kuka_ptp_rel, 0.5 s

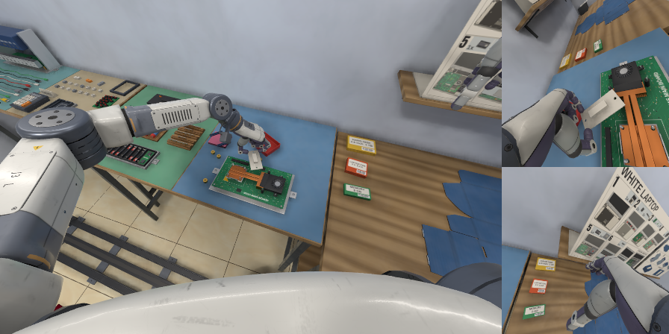R joints 136 82 -100 120 -106 115 -103, 410 -449 366, 0 0 -100, 62 -79 0, 96, tips 15 -12 123, 21 106 124, 4 106 125, -13 107 122, -28 104 102. L joints 83 18 -98 78 108 -47 -38, 554 -53 56, -1 0 -100, -4 100 0, 20, tips 17 -22 106, 17 -71 108, 6 -44 68, -10 -41 61, -22 -40 55. Torso joints 681. Base. Head -5 54. Camera 123 -6 563, 59 -5 -81, -9 -100 0

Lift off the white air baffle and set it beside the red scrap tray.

R: PTP_REL {A1 -0.04, A2 0.05, A3 -0.02, A4 0.14, A5 -0.02, A6 -0.02, A7 0.10}
L: PTP_REL {A1 -0.02, A2 0.25, A3 -7.60, A4 -8.35, A5 -10.17, A6 11.90, A7 25.58}
L: GRIP(5.2)
